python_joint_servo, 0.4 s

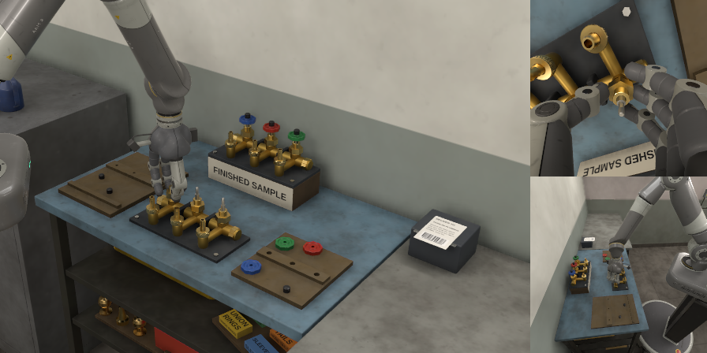R joints -13 34 16 119 -27 33 -67, 474 206 74, 0 0 -100, -18 98 0, 27, tips 0 -23 175, 30 15 176, 0 27 178, -30 16 176. Torso joints 810. Base. Camera 324 -1283 917, 22 85 -48, 97 -24 2
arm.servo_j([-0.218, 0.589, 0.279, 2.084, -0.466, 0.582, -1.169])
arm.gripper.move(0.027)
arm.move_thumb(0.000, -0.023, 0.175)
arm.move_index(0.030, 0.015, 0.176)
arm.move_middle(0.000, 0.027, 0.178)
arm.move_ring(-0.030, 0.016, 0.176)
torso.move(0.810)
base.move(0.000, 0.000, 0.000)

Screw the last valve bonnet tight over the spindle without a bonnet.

arm.servo_j([-0.393, 0.572, 0.082, 2.087, -0.233, 0.560, -0.493])
arm.gripper.move(0.012)
arm.move_thumb(0.000, -0.011, 0.171)
arm.move_index(0.030, 0.013, 0.175)
arm.move_middle(0.000, 0.013, 0.175)
arm.move_ring(-0.030, 0.014, 0.175)
